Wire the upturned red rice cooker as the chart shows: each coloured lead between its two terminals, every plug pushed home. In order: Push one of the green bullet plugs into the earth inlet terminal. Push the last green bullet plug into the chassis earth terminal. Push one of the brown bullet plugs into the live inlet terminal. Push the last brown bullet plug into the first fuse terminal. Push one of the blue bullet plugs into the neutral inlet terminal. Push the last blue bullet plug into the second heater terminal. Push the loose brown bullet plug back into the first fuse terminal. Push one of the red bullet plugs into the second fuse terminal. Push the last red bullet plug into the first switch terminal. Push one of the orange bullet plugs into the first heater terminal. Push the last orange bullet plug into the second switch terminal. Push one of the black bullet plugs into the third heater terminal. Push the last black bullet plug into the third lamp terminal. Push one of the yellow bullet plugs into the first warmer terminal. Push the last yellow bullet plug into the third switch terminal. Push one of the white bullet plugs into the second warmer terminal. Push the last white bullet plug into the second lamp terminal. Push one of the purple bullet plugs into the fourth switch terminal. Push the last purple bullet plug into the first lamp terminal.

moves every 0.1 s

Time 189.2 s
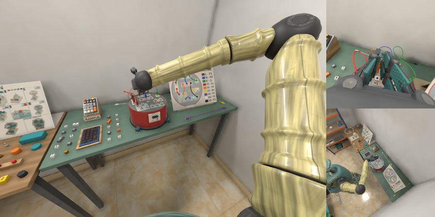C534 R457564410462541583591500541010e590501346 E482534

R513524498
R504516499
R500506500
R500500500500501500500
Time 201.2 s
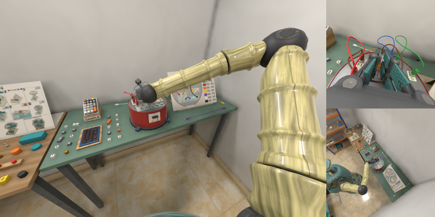C534 R459576409462540584591500541016e592508351 E482534

hold
hold
hold
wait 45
R499495501
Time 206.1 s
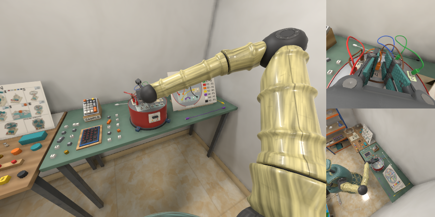C534 R459576409462540584591500541017e592508351 E482534

R498485503499500499500
R497472504
R498459503e504482485
R499457502e505483484
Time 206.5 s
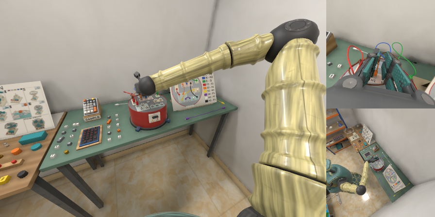C534 R458566411463541583591500541017e592503347 E482534

R499466501e503487487
R499480500
R499492500
R500498500
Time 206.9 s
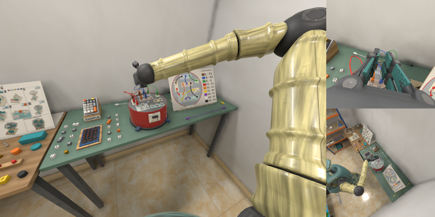C534 R458555411463541583591500541017e593499343 E482534

hold
hold
Re498495497
Re492482489
Re486472481
